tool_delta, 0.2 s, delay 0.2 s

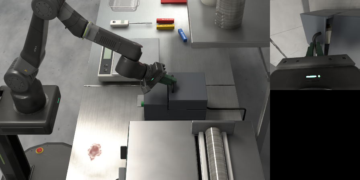R 99 1128 1204, 81 56 18, -57 82 3, 10. Camera 1303, -3 70 72, 100 5 0

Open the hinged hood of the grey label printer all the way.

R500467501497501500497
